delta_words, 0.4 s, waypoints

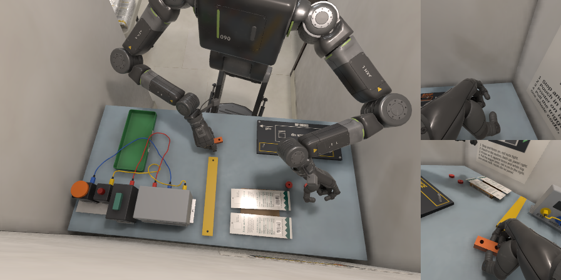R 5 963 400, 33 94 7, 21 0 -98, 10, tips 17 28 107, 18 61 108, 6 44 67, -9 41 60, -21 40 54. L 345 805 124, 6 80 -60, -99 0 -10, 17, tips 17 -25 107, 17 -70 108, 6 -44 74, -9 -40 66, -21 -39 59. Base. Camera 971, -1 92 39, 100 1 0

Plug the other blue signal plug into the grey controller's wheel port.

R right 3 down 9 away 3 ccw 2 close 3t500502499i501496498m500500500r499501499l500500500 L near 1 tipaway 0 open 1t500500500i500500500m500500500r500500499l500500500 B500500500
